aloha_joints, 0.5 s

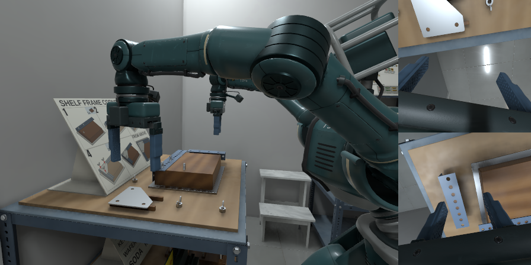R joints 138 45 -121 97 -57 92 -136, 440 -239 1003, 0 1 -100, 0 100 1, 58. L joints 127 27 -126 62 -54 93 -87, 560 248 1001, -1 0 -100, -93 37 1, 110. Torso joints 250. Base. Camera 337 688 1133, 19 -97 -15, -98 -19 2
[2.213, 0.479, -2.190, 1.075, -0.944, 1.623, -1.524, 1.00, 2.409, 0.784, -2.113, 1.701, -1.001, 1.601, -2.375, 0.53, 0.250, 0.000, 0.000, 0.000]

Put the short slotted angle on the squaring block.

[2.059, 0.404, -2.197, 0.786, -0.970, 1.618, -1.321, 1.00, 2.317, 0.807, -2.162, 1.611, -1.081, 1.542, -2.485, 0.53, 0.249, 0.000, 0.000, 0.000]
